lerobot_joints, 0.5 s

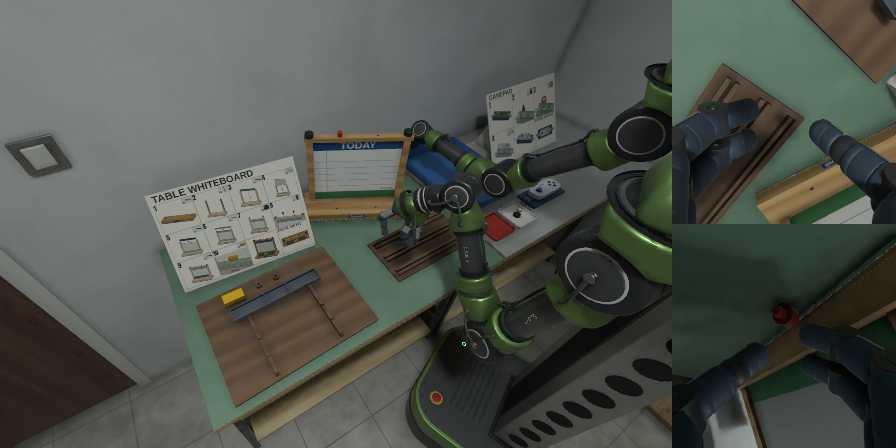R joints 17 33 62 44 -68 -166, 701 -223 41, -1 80 -60, -94 20 28, 21, tips 0 -19 146, 12 19 147, -12 19 147. L joints -27 5 141 -32 -98 -159, 463 115 194, 24 6 -97, 95 21 24, 34, tips 0 26 146, 12 -25 147, -12 -25 147. Torso joints 539. Base. Camera 233 686 874, 41 -55 -73, -80 -61 1
{"right_j1.pos": 16.7, "right_j2.pos": 32.7, "right_j3.pos": 61.9, "right_j4.pos": 43.6, "right_j5.pos": -67.6, "right_j6.pos": -166.1, "right_grip.pos": 17, "right_thumb_x.pos": 0.0, "right_thumb_y.pos": -19.5, "right_thumb_z.pos": 145.7, "right_index_x.pos": 11.5, "right_index_y.pos": 18.7, "right_index_z.pos": 146.8, "right_middle_x.pos": -11.5, "right_middle_y.pos": 18.6, "right_middle_z.pos": 146.8, "left_j1.pos": -27.0, "left_j2.pos": 4.9, "left_j3.pos": 141.3, "left_j4.pos": -31.8, "left_j5.pos": -98.1, "left_j6.pos": -159.1, "left_grip.pos": 27, "left_thumb_x.pos": 0.0, "left_thumb_y.pos": 26.0, "left_thumb_z.pos": 145.5, "left_index_x.pos": 11.5, "left_index_y.pos": -25.0, "left_index_z.pos": 146.7, "left_middle_x.pos": -11.5, "left_middle_y.pos": -24.9, "left_middle_z.pos": 146.7, "t1.pos": 539.1, "forward.pos": 0.0, "left.pos": 0.0, "turn_left.pos": 0.0}

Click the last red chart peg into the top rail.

{"right_j1.pos": 15.5, "right_j2.pos": 30.8, "right_j3.pos": 62.0, "right_j4.pos": 43.4, "right_j5.pos": -65.4, "right_j6.pos": -166.7, "right_grip.pos": 17, "right_thumb_x.pos": 0.0, "right_thumb_y.pos": -19.8, "right_thumb_z.pos": 145.8, "right_index_x.pos": 11.5, "right_index_y.pos": 19.0, "right_index_z.pos": 146.9, "right_middle_x.pos": -11.5, "right_middle_y.pos": 18.5, "right_middle_z.pos": 146.8, "left_j1.pos": -27.0, "left_j2.pos": 4.9, "left_j3.pos": 141.3, "left_j4.pos": -31.8, "left_j5.pos": -98.1, "left_j6.pos": -159.1, "left_grip.pos": 27, "left_thumb_x.pos": 0.0, "left_thumb_y.pos": 25.6, "left_thumb_z.pos": 145.5, "left_index_x.pos": 11.5, "left_index_y.pos": -24.6, "left_index_z.pos": 146.6, "left_middle_x.pos": -11.5, "left_middle_y.pos": -24.5, "left_middle_z.pos": 146.6, "t1.pos": 539.1, "forward.pos": 0.0, "left.pos": -0.1, "turn_left.pos": 0.0}
